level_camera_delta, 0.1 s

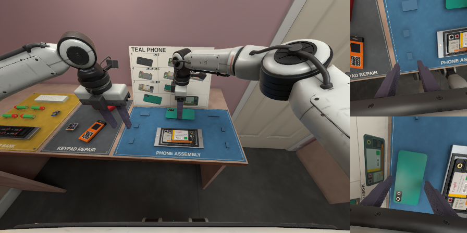R 28 433 436, 0 100 0, -9 0 -100, 83. L -203 349 273, 1 100 0, 100 -1 -5, 45. Base. Head 0 48. Camera 472, 0 74 67, 100 0 0

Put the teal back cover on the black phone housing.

R501501500 L491493500500500501500 B500500500
